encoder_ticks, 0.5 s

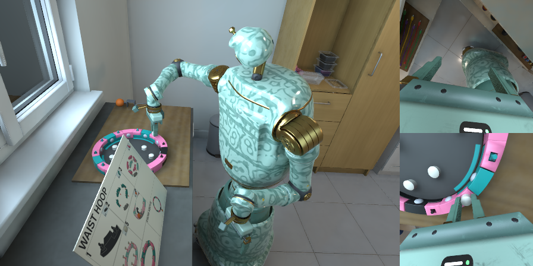R joints 69 78 -70 129 108 -101 83, 381 -338 844, 1 1 -100, -1 -100 -1, 23. L joints -16 -1 -1 136 51 -138 52, 254 236 690, 0 0 -100, 0 -100 0, 110. Torso joints 250. Base. Camera 697 665 1533, -42 -73 -54, -89 45 8
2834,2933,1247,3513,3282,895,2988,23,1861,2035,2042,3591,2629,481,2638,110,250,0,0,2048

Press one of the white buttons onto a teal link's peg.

2833,2933,1247,3512,3281,895,2987,1,1861,2036,2042,3590,2628,482,2638,110,250,0,0,2048
